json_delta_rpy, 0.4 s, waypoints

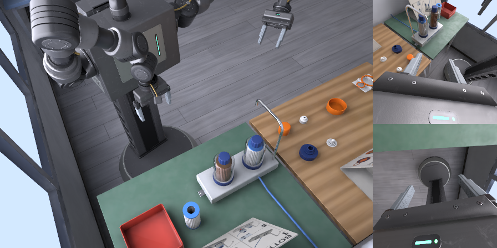R 306 -76 257, 0 0 -100, 0 -100 0, 110. L 387 431 328, 32 -74 -59, -94 -34 -9, 62. Camera 947 -356 1056, -51 32 -80, 62 78 -8

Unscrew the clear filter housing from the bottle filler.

{"right": {"position": {"x": 0.9, "y": 0.6, "z": -0.4}, "rotation": {"roll": 0.0, "pitch": 0.1, "yaw": 0.1}}, "left": {"position": {"x": 31.4, "y": -89.6, "z": -3.7}, "rotation": {"roll": 1.1, "pitch": -38.8, "yaw": -33.7}}}
